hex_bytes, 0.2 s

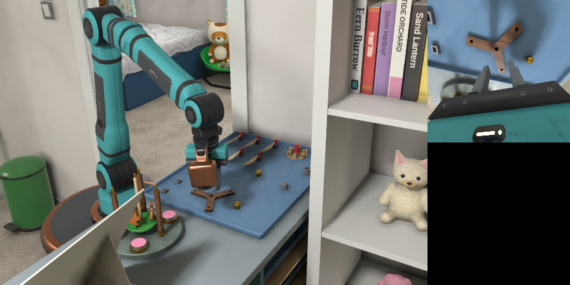R -49 649 1126, 0 100 0, 99 0 -12, 40. Camera 1494, -2 42 91, 100 6 0

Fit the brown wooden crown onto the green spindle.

7FF8038038017EB7F9A3B
